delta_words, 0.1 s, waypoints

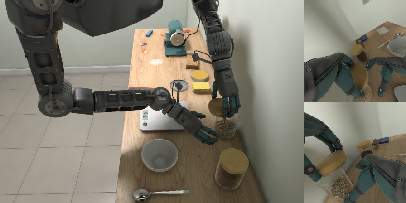R 198 652 566, 79 57 23, 27 0 -96, 96, tips 15 -10 124, 21 99 126, 4 104 125, -13 104 122. L 226 563 584, 1 100 0, -27 0 96, 76, tips 15 -3 125, 21 -94 126, 4 -94 125, -13 -90 122. Base. Camera 721, -2 67 74, 100 3 0

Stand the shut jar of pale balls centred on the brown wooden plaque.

R right 16 down 4 away 12 close 1t500500500i500504498r500500500 L right 1 up 3 ccw 3 close 14t504445486i499535497m501520498r500500500 B500500500
